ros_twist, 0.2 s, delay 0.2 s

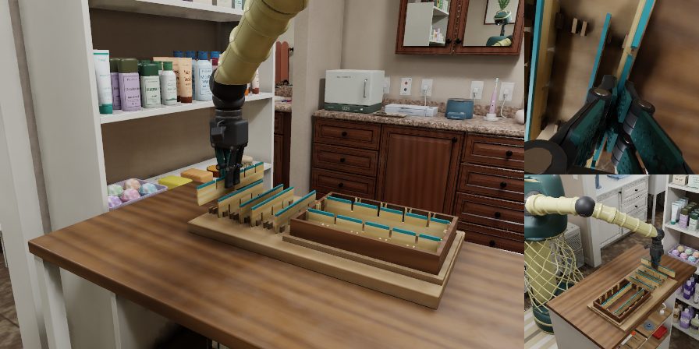R 938 -186 98, 0 0 -100, 42 91 0, 3. Base. Camera -4 -404 396, 95 14 -28, 15 -99 1

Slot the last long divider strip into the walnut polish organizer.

twist: {linear: {x: -0.095, y: -0.260, z: 0.019}, angular: {x: 0.03, y: 0.01, z: -1.27}}
gripper: {position: 0.000}
cmd_vel: {linear: {x: 0.000, y: 0.000}, angular: {z: 0.00}}
